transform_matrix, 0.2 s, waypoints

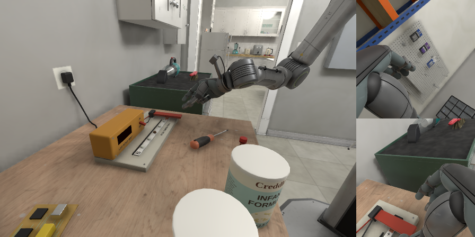R 560 -587 96, 61 -41 -68, -56 -83 -1, 48, tips 19 10 148, 18 101 149, 8 52 88, -12 47 78, -26 47 71. L 635 336 257, 79 -59 17, -48 -77 -42, 114, tips 18 13 147, 25 -124 148, 5 -124 149, -15 -125 145, -33 -123 122. Camera 943 -74 315, -51 -75 -42, -83 55 3
right matrix: 0.560 -0.556 0.614 0.560 -0.380 -0.831 -0.406 -0.587 0.737 -0.006 -0.676 0.096; gripper: 0.048; thumb: 0.019 0.010 0.148; index: 0.018 0.101 0.149; middle: 0.008 0.052 0.088; ring: -0.012 0.047 0.078; little: -0.026 0.047 0.071
left matrix: -0.381 -0.484 0.788 0.635 -0.249 -0.767 -0.591 0.336 0.890 -0.421 0.172 0.257; gripper: 0.114; thumb: 0.018 0.013 0.147; index: 0.025 -0.124 0.148; middle: 0.005 -0.124 0.149; ring: -0.015 -0.125 0.145; little: -0.033 -0.123 0.122

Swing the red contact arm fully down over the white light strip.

right matrix: 0.586 -0.420 0.693 0.546 -0.273 -0.907 -0.320 -0.583 0.763 -0.002 -0.647 0.126; thumb: 0.021 0.011 0.148; index: 0.018 0.100 0.149; middle: 0.008 0.052 0.089; little: -0.025 0.047 0.071
left matrix: -0.381 -0.483 0.788 0.635 -0.249 -0.768 -0.591 0.336 0.890 -0.421 0.172 0.257
